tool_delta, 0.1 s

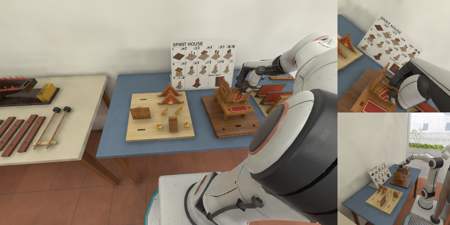R 356 440 498, 0 100 2, -12 -2 99, 3, tips 21 55 176, 33 79 178, 9 79 177, -14 60 79, -31 59 72. Base. Head -4 51. Camera 615, 0 78 63, 100 0 0

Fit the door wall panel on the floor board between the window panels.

R500500505500500500497t501513496i499493497m500495498r500500500l501500501 B500500500
